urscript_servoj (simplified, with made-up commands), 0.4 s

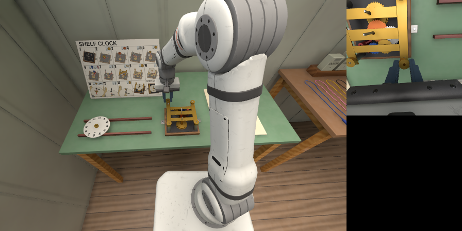R joints -22 19 111 0 50 -164, 498 180 104, 0 0 -100, -10 99 0, 22. Torso joints 410. Camera -2 150 625, 60 0 -80, 0 -100 0
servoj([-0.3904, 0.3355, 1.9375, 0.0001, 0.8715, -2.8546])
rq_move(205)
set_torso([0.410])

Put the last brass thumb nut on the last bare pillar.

servoj([-0.3894, 0.3382, 1.9392, 0.0001, 0.8671, -2.8730])
rq_move(254)
